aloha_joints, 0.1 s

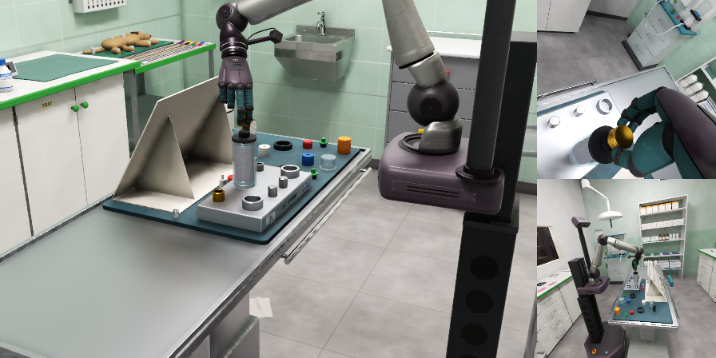R joints -2 27 7 88 32 81 -119, 467 152 224, 0 0 -100, -46 89 0, 25, tips 15 26 124, 24 65 125, 6 65 125, -10 43 57, -21 42 52. Torso joints 741. Base. Camera -77 1448 635, 32 -87 -37, -94 -35 0
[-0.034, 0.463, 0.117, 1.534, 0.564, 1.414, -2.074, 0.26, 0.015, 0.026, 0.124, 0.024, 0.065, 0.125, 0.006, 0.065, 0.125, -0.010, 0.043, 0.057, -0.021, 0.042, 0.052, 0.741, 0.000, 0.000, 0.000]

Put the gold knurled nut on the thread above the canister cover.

[-0.032, 0.461, 0.116, 1.535, 0.564, 1.416, -2.075, 0.10, 0.017, 0.040, 0.121, 0.023, 0.058, 0.124, 0.006, 0.059, 0.123, -0.011, 0.043, 0.056, -0.021, 0.041, 0.051, 0.741, 0.000, 0.000, 0.000]
